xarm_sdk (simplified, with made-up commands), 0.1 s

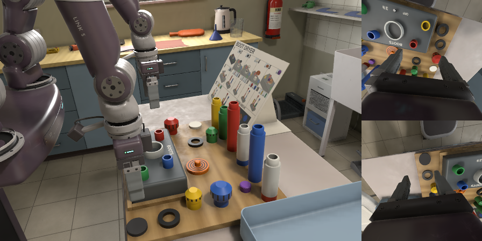R 317 -227 166, 0 0 -100, -5 100 0, 63. L 404 110 208, 0 -1 -100, -4 100 -1, 94. Base. Camera 333 -693 538, 17 87 -46, 97 -23 -7
right.set_servo_cartesian([316.8, -226.7, 165.9, 179.8, -0.3, -177.4])
right.set_gripper_position(570)
left.set_servo_cartesian([404.4, 109.6, 208.4, -179.3, 0.0, -177.9])
left.set_gripper_position(850)
base.move(0.0, 0.0, 0.0)

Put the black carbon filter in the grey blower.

right.set_servo_cartesian([308.2, -218.1, 118.1, 180.1, 0.0, -176.4])
left.set_servo_cartesian([398.8, 156.4, 218.7, -180.0, 0.0, -176.9])
base.move(0.0, -0.1, 0.0)
